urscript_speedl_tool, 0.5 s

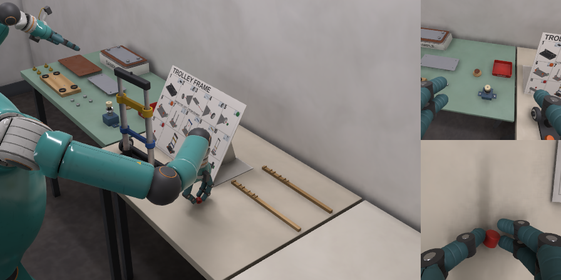R -47 1035 1360, -4 99 13, 75 -6 66, 13, tips 0 -15 145, 12 16 147, -12 16 147. L -511 680 1786, 56 63 54, 70 0 -71, 105, tips 0 62 146, 12 -60 146, -12 -60 146. Base. Camera 1823, 0 52 86, 100 1 0

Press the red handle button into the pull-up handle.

speedl(in_tool([-0.005, -0.004, 0.001, -0.23, 0.61, 0.04]), a=5) # right
rq_move(255) # right
set_thumb([0.000, 0.002, -0.001]) # right
set_index([0.000, 0.000, 0.000]) # right
set_middle([0.000, 0.000, 0.000]) # right
speedl(in_tool([0.000, 0.000, 0.000, 0.00, 0.00, 0.00]), a=5) # left
rq_move(43) # left
set_thumb([0.000, 0.000, 0.000]) # left
set_index([0.000, 0.000, 0.000]) # left
set_middle([0.000, 0.000, 0.000]) # left
set_base([0.000, 0.000, 0.000])
